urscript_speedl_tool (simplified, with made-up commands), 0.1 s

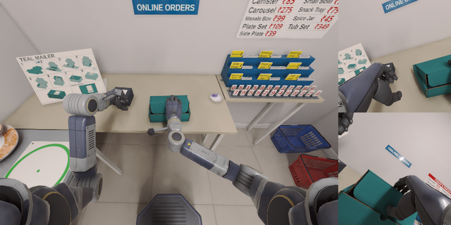R 5 495 457, -1 64 77, -2 -77 64, 46, tips 15 19 124, 21 80 126, 4 80 125, -12 79 122, -27 77 109. L -214 438 416, 30 93 23, 23 17 -96, 31, tips 15 -24 125, 21 -70 125, 4 -70 125, -13 -71 121, -27 -72 109. Base. Head 0 50. Camera 1470, 0 77 64, 100 0 0

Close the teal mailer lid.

right: speedl(in_tool([-0.001, -0.038, 0.008, 0.00, 0.00, 0.00]), a=5)
right: rq_move(80)
right: set_thumb([0.000, -0.021, 0.010])
right: set_index([0.000, 0.011, 0.000])
right: set_middle([0.000, 0.000, 0.000])
right: set_ring([0.000, 0.011, 0.000])
right: set_little([0.000, 0.000, 0.000])
left: speedl(in_tool([0.000, 0.000, 0.000, 0.00, 0.00, 0.00]), a=5)
left: rq_move(172)
left: set_thumb([0.000, 0.000, 0.000])
left: set_index([0.000, 0.000, 0.000])
left: set_middle([0.000, 0.000, 0.000])
left: set_ring([0.000, 0.000, 0.000])
left: set_little([0.000, 0.000, 0.000])
set_base([0.000, 0.000, 0.00])
set_head([0.00, 0.00])
